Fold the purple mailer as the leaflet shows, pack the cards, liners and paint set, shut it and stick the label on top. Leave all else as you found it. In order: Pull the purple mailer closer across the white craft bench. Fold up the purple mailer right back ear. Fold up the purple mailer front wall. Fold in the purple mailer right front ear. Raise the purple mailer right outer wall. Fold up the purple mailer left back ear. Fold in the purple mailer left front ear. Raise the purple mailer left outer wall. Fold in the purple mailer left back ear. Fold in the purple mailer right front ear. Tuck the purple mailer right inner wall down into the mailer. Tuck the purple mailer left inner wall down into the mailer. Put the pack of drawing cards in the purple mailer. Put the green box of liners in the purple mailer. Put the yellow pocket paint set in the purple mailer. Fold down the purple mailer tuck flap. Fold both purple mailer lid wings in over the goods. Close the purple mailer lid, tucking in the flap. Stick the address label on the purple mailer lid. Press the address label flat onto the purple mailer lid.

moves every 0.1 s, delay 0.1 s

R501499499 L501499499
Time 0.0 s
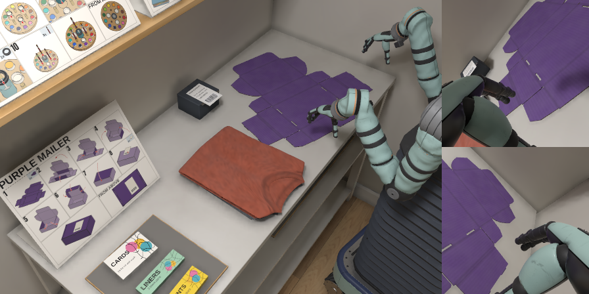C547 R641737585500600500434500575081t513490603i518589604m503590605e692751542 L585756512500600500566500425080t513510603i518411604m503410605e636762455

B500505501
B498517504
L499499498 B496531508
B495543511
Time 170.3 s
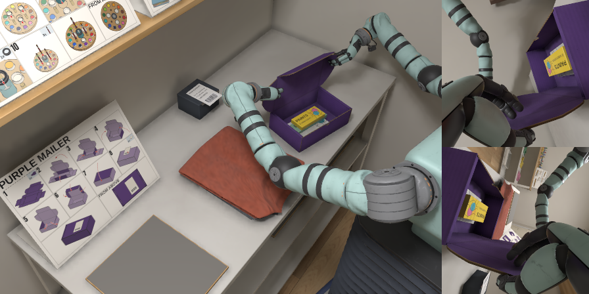C547 R602741584418556514477490403022t513523604i518557605m503558605e675727538 L541741537508557582401509504025t513479604i518441605m503440605e546730440

R502498493501503499500t503526488i499483494m501489496 L505499495500497501500t503474490i499516495m501509497
R503498492501503500500t502522489i500487494m500486495 L506498493500497501500t503476488i499515494m501508497
R503498490501504500500t503522488i500483492m500486495 L507498493500496501500t503480489m500510496
R502498489501506500500t503523488i500483492m500486495 L509498494500494501500t503477487i500516493m500513495
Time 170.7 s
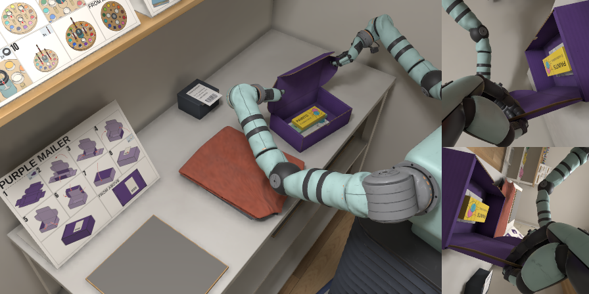C547 R603741581420557518473492404002t513536601i517547602m504554604e678731536 L543741535504557582400508499002t514464601i517452602m504446604e546734438

R501498488502508499500t503524487i499483492 L510498495500492502500i500517492
R500498488502508499500t504525486i500483492m500488495 L511498496500492502500t504476487i501518492m500512496
R499498488502508500500t504526485i499482491m500488495 L510498497500492501500t504475486
R498498489501508500500i499481490 L509498498500492501500t504474485i499517492m500510497e509510497
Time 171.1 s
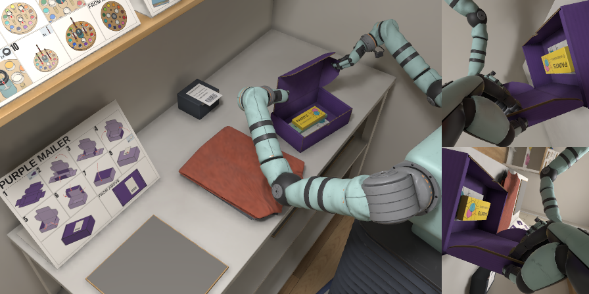C547 R603741577423557529462495408000t514536601i517546603m503549603e684738532 L547741534493557582401505488000t514464601i517454602m504450603e547740433

R498498492501506500500 L507498498500494501500t504474484i500519490m500510496
Rt503526485i499480489m501490496
Lt503474484i500521489m501510495
hold
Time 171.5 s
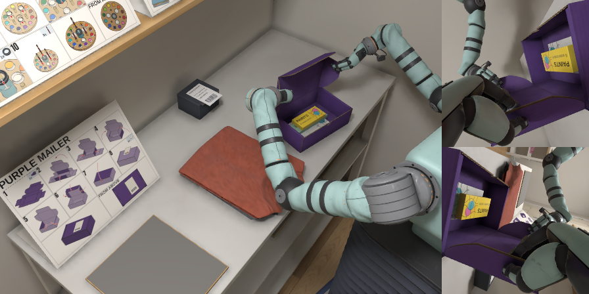C547 R603741575426557535455496411000t514537601i517546603m503548604e686741529 L549741533487557581402504481000t514463601i517454603m503451604e550743432

R500498498 L501498499
Rt502526485i500479488
hold
hold
hold
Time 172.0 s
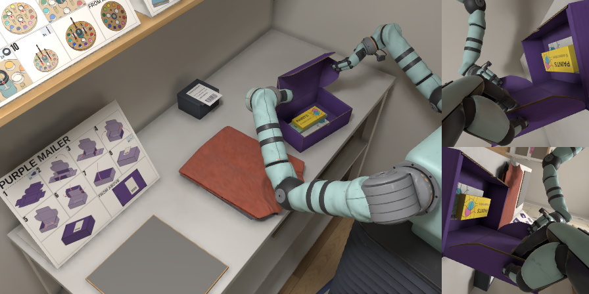C547 R603741575426557535455496411000t514537602i517546603m503548604e686741529 L549741534487557581402504481000t514463601i517454603m504452604e550743432

R497499495500505499500 L505499500500495501500
R495499491501511499500 L509499501500489502500
R494498487502515499500 L513499501499484502500
R491498486503517499500 L514499503499482503500e505507497
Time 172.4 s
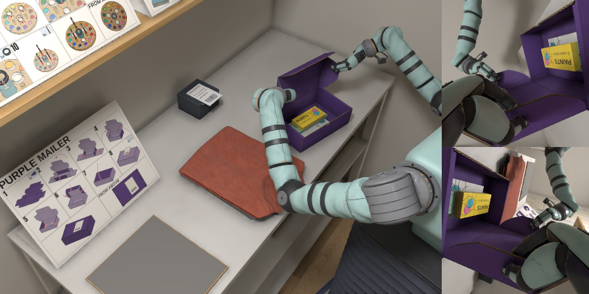C547 R602741573431558543446498416000t514537602i517546603m503547604e687744527 L551741534477557579404502470000t515463601i517454604m504453604e552745431

R489498487502518500500t501525485i500478487e494517485 L514499506501482502500e503504499
R488499488501517501500 L514499507502482501500t502475485i499522487m499507497e504503501
R493501486503512503500 L514501502504486502500e503504497
R500504484505507504500 L514505494506492503500e502509489
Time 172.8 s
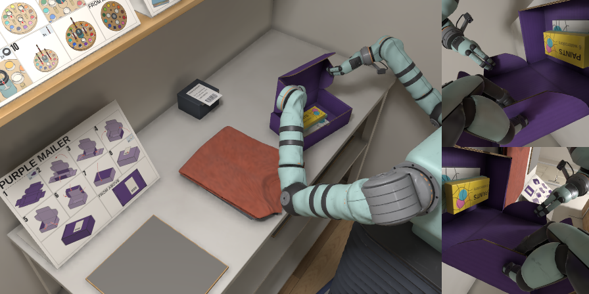C547 R598741569444556561426500432000t515538601i517547604m503546604e686751521 L556741537455556570416500446000t516462601i517453604m504454603e554747431

R507509483507502506500t500523486i499476485m501494496 L513509487508498505500e504515480
R512513482509498508500 L512513482510502507500
R515517483511495510500 L511517480512504508500
R515519485511494510500 L509519481513506508500t500476486i498523486m501504498
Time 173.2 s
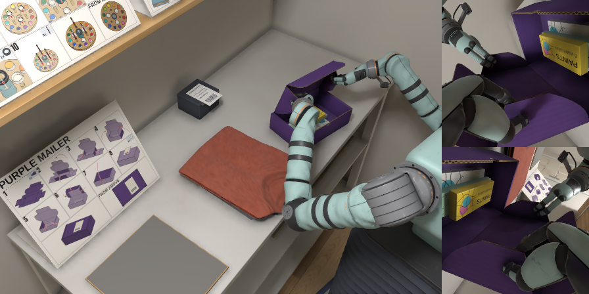C547 R602745562440542568425500434000t516538601i517547604m504545603e690759509 L561745531449542576417500444000t516462601i518453604m503455603e556754422

R514521488511494510500t498523487 L507521482513506508500
R513522490511494511500 L505522484513506507500
R511522492509495510500 L504522486512506506500
R509519494507496508500t499518491i499481490m500495498 L503520489510505506500
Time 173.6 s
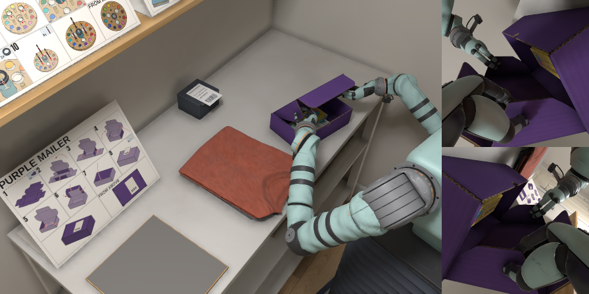C547 R608754557428520567432499427000t515538601i518547604m504546603e697766494 L565754524453520586412501452000t516462601i518453604m504454603e556760407

R505512496505497504500t500506497i499493497m500498499 L501512493
R501504499502499501500t501500500i500501500m500499500 L500504497501501501500
Rt501499500i501502500m500501500
Rt501499500i501502500m500502500 Lt500476486m500507497
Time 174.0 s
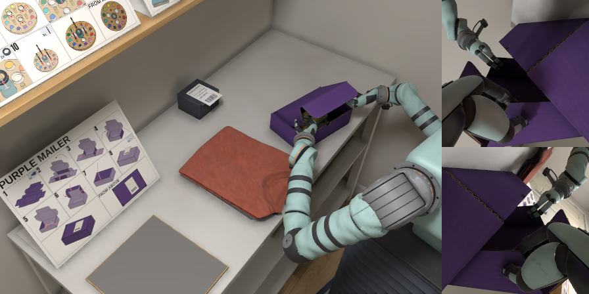C547 R610758556425512565434500425000t514536602i517548604m504547604e698768489 L565757522455511589411500455000t515462601i518453604m504453604e554759402

R500499499t501499500i500502500m500502500
Rt500494500i500505500m500505500
Rt499490502i500505501m500505501
Rt499488502m500505501
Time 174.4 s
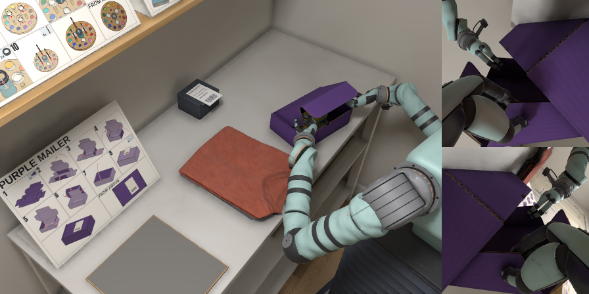C547 R610758556425512565434500425007t514532602i518551604m504551604e698768489 L565757522456511589411500455000t514462601i518453604m503453604e554759402

Rt499491502i500503501
R502498498t499495501i500503500m500503501 Li498524485
R510497492t499499500i500502500
R518495486t500499500i500503500m500504501
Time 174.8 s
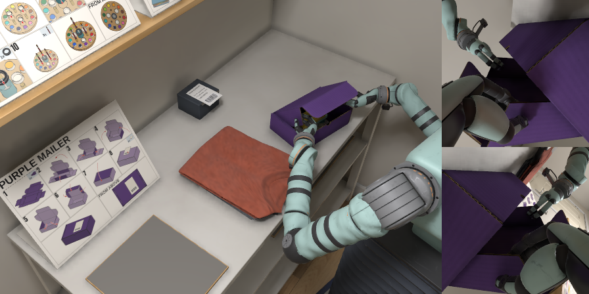C547 R611758556425512565434500425021t513522604i518555605m504555605e698768488 L565757522456511589411501455000t514462601i518453604m503453604e553759402

R526494488t500498500i500503500e518500486
R531494493499500500500m500503500
R529492498497502499500t500496500i500504500m500504500
R524489501494505498500t500497500i500502500m500502500
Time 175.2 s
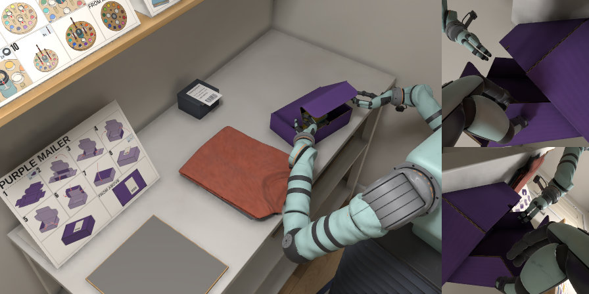C547 R622756551426514566433499425026t513520604i518558605m504559605e707768483 L565757522456511589411500455000t514462601i517453604m503453604e553759402

R515487503490508496500t500496500i500503500m500503500
R507485503488510494500i500502500m500502500
R503485503487511493500t500497500i500503500m500503500
R502486503487511493500e504494516 Lt500477486i499525484m501506497
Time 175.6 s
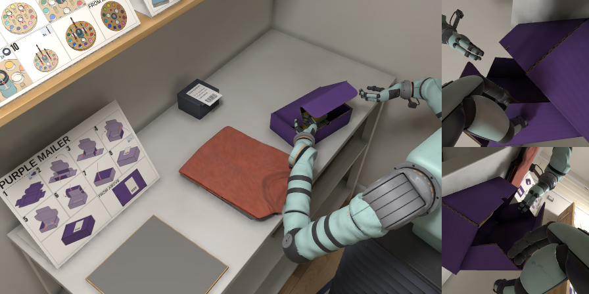C547 R629751553437530572424494435033t513517604i518562605m504562605e714764485 L565757522456511589411500455000t514462601i517453604m503453604e553759402

R503485503487511494500t500498500i500503500m500503500e501494518
R503485503486511494500t500498500e501492521
R502486503486511494500t500497500i500502500m500502500e500489525
R503486503486511493500i500502500m500502500e500487527
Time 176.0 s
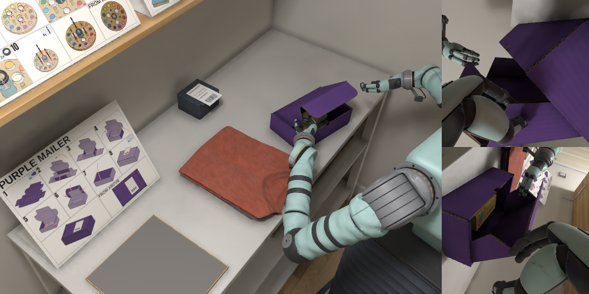C547 R630746555453550573413490451038t513514604i518565605m504565605e716761493 L565757522455511589411500455000t514462601i517453604m503453604e553759402

R503485503486511493500t500498500i500502500m500502500
R503485504487511494500t500498500i500502500m500502500
R502486504487511494500t500498500i500502500m500502500
R500487503486511494500t500498500i500502500m500502500
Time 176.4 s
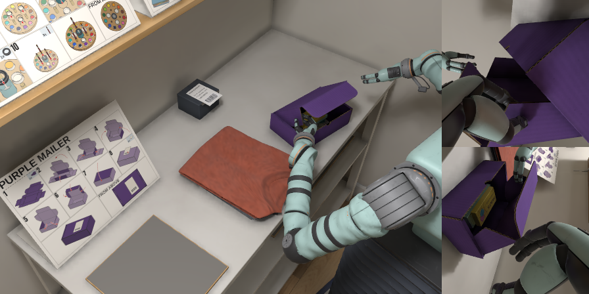C547 R632740557471569567406491468042t513512604i518567605m504567605e716754506 L565757522455511589411500455000t514462601i517453604m503453604e553759402

R496489501487512496500t500497500i500503500m500503500
R492492499488514498500
R488495497488515499500t500496500i500503500m500503500e483490519
R485496495489515500500t500498500
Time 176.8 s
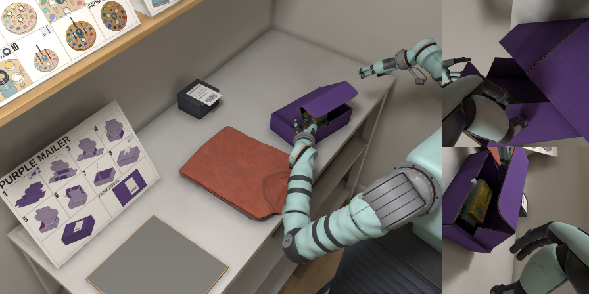C547 R630737557488582556401493489048t512509604i518569605m504570605e714745518 L565757522455511589411500455000t514462601i517453604m503453604e554759402

R483497494490515500500t500496500i500503500m500503500
R483497495490515501500t500498500m500502500 Lt500478487i499526483m500506498
R484497495489515501500t500496500i500504500m500504500
R484497495489515501500t500498500i500502500m500502500
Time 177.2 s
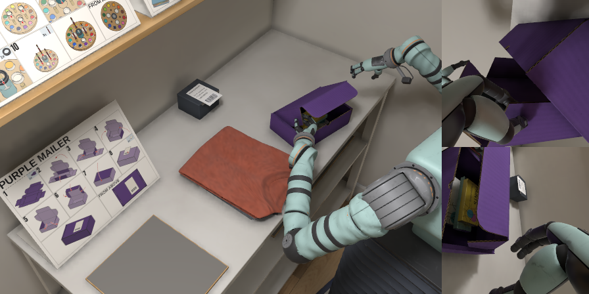C547 R623737555500590544401493514054t512506604i518572605m504572605e705742525 L565757522455511589411500455000t514462601i517453604m503453604e554759402

R484497495490516501500t500496500i500504500m500504500e476494511
R484498495490516501500t500498500i500502500m500502500
R484498495490515501500t500496500i500504500m500504500
R485497495490515501500t500498500i500502500m500502500
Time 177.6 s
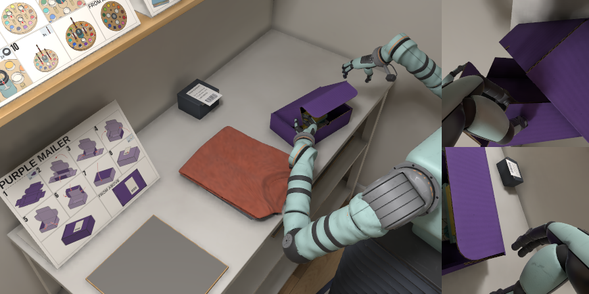C547 R616737553508596528408496538061t512503604i518576605m504576605e695738531 L565757522455511589411501455000t514462601i517454604m503453604e554759402

R485497495490515501500t500496500i500504500m500504500
R484498495490515501500i500502500m500502500
R485498496490515501500t500496500i500504500m500504500
R485497496490516501500i500502500m500502500
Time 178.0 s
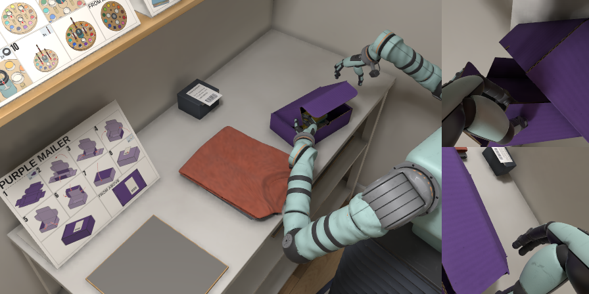C547 R609737550512599510419503559068t512499604i518579605m503579605e686733535 L565757522455511589411500455000t514462601i517454604m503453604e554759402

R485497495490516501500t500497500i500503500m500504500 L501500500
R485498495490515501500m500502500
R483502491491512501500e480495501
R480506487493509501500t501502500i500498500m500498500e479500498
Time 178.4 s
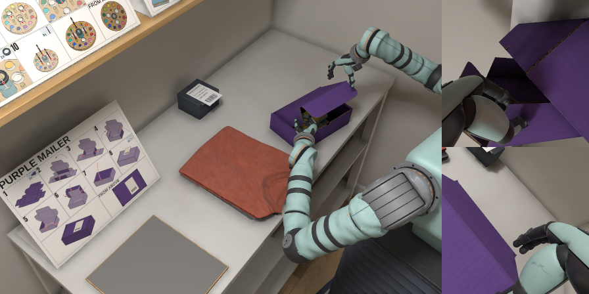C547 R602737548511599492435513575075t512496604i518583605m503583606e678726538 L565758522455511589411501455000t513462601i517454604m503453604e554759402

R481508485497505500500t501506501i500496501m500499500e481503496
R483509483t500502500i500498500m500498500
R484509483500500501500t500505501i500497501
R486508486t500513501i499491501m500495500
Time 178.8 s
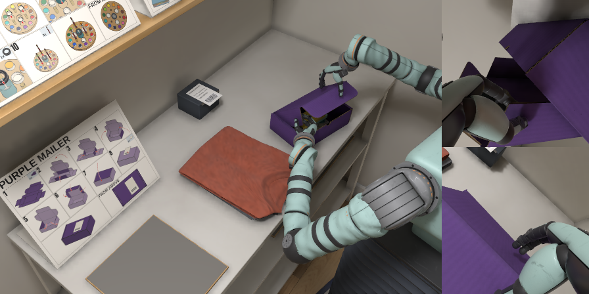C547 R594740542511599487440517578069t513499605i518580606m503582606e669727537 L565758522455511589411501455000t513462601i517454604m503453604e554759402

R492504492t500502500i500499500m500499500
Rt500508500i500495500m500497500
R501499499t500493499i500504499m500501500
Rt500493499i500503499 Lt500478488i499526482m501505498
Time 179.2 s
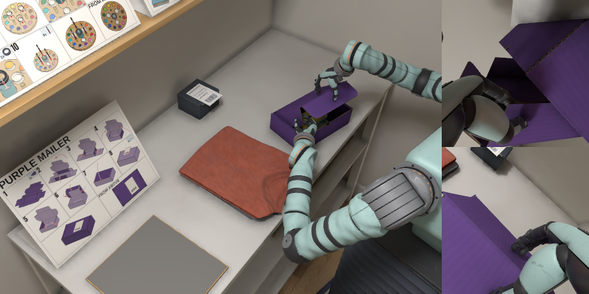C547 R590743538510599487440517578059t512506605i518575606m503579606e666728535 L565758522456511589411501455000t513462601i517454604m503453604e554759402

Rt501491499
Rt501496500
R501499500t500499500
R501499501t500501500
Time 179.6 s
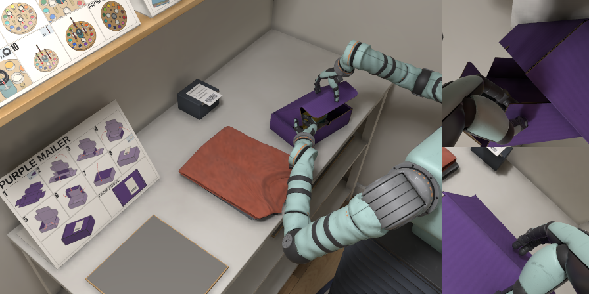C547 R590743538510599487439517578069t513498605i518579605m503579606e666728535 L565758522456511589411501455000t513463602i517454604m504453604e554759402

hold
Rt500501500
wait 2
Lt500488495i500514493m500502499
Lt500499500i500501500m500501500
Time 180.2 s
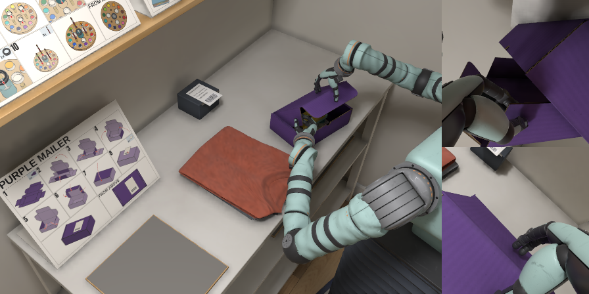C547 R590743538510599487439517578068t513499605i518579605m503579606e666729535 L565758522455511589411501455000t513463602i517454604m504453604e554759402

Lt500501500i499499500m500499500
Lt500501499i496498500m500498500
Lt500501499i499498500m500497500
Lt500502500i499497500m500497500
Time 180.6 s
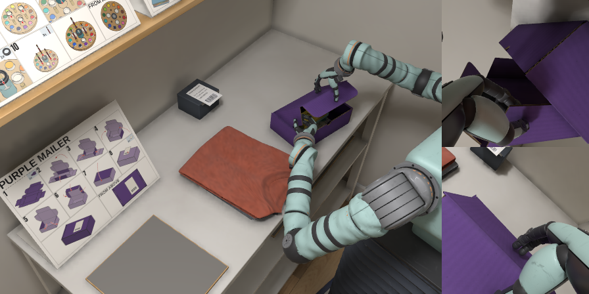C547 R590743538510599487439517578068t513499605i518579605m503579606e666729535 L565758522456512589411500455001t513466602i518452604m503452604e554759402

Lt500508501i499493500m500495500
Lt500510502i500493501m500495501
Li500496501
Li500498501m500497501
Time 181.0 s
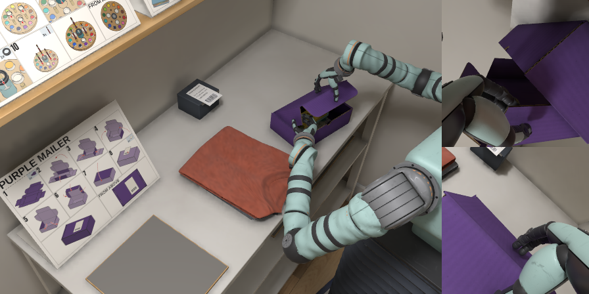C547 R590743538510599487439517578068t513499605i518579605m503579606e666728535 L565758522456512589411500455014t513473603i517446605m503446605e554759402

L503497493t500503501i500499500m500498500
L508496483
L508495474t500504500i500496500m500497500
L502494469t500503500m500497500
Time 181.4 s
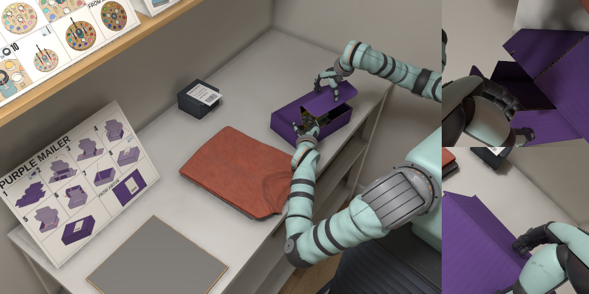C547 R590743538510599487439517578068t513499605i518579605m503579606e666728535 L567757517455512589411500455020t513477604i517444605m503444605e555761399

L496494471499501498500t500504500i500496500m500496500e493497474
L493495475496502493500
L493496483493503490500t500501500i501500500m500499500
Rt499501499 L496497493491504488500
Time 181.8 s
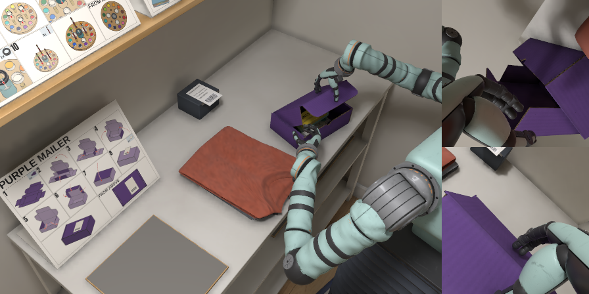C547 R590743538510599487439517578068t513499605i518579605m503579606e666729535 L565756505458519589410505457028t513481604i517440605m503440605e553760387

L498498500490504486500t500498500i500499500
L498498502489504485500t501493499i500503500m500502500
L498498502489504485500t500499500i499500500m500501500
L498499502490505486500t501492498i500506499m500503499
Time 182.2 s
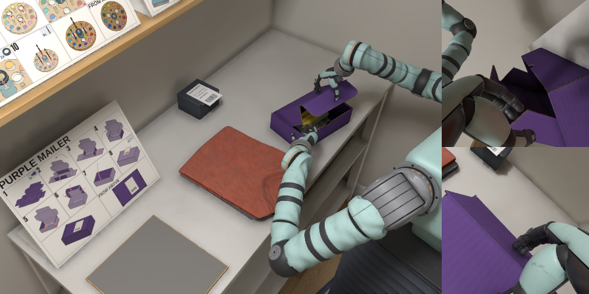C547 R590743538510599487439517578067t512499604i518579605m503579606e666729535 L564756505470541586410518460024t513478604i518441605m503441605e543752388

Rt500501501 L498499502490505486500t500501500i500501500m500502500e479477510
L498498502489504486500t500496500i500503500
L498498502489504485500t500491498i500506499m500503499
L498499502490505485500t500501500i500501500m500501500
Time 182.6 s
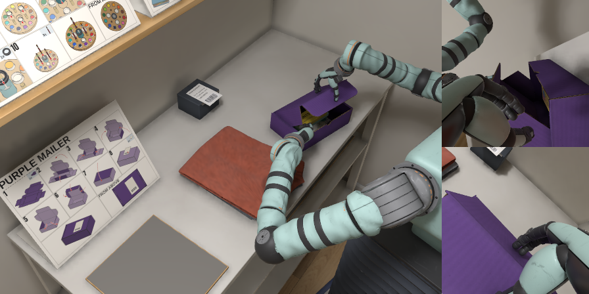C547 R590743538510599487440517578067t512500604i518579605m503579606e666728535 L564757506487559580413531462019t513475604i518444605m503443605e534743392

Rt501500500 L499499502490505486500t500495499i500504499m500503499
L499499502489505486500t499506502i500498501m500500501
L498499503490504485500t500501500i500500501m500499500
L498499503490504485500t500494499i500504499m500501500
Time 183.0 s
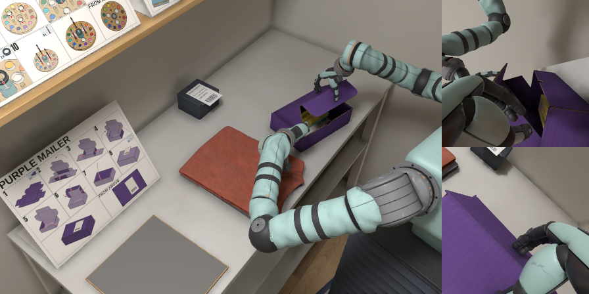C547 R590743538510599487440517578067t513500604i518579605m503579606e666728535 L563758507507571570419544462014t513473604i518447605m503445605e530737397

L499500502489505486500t500501500i500499500m500500501
L498500502489504486500t500496499i500503499m500502500
L498500502490504486500t500504501i500499501
L498500502490504486500t500499500i500501500
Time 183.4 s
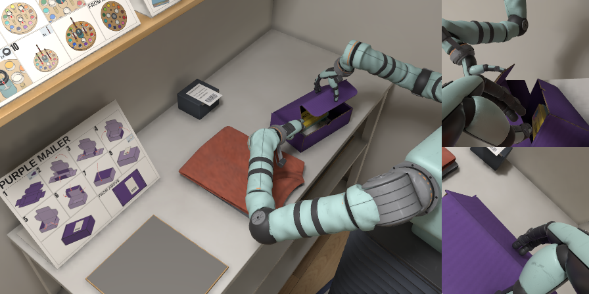C547 R590743538510599487439517578067t513500604i518579605m503579606e666728535 L562758508528578556428556459011t513471603i518448604m503446605e531737402

L498500503490504486500t501491498i500505499m500503499
L499502505490504486500t500501500i499500500m500500501
L502505509492503490500t501493498i500506498m500503499
L507508514495502495500t499504502i500499501m500501501e513507523
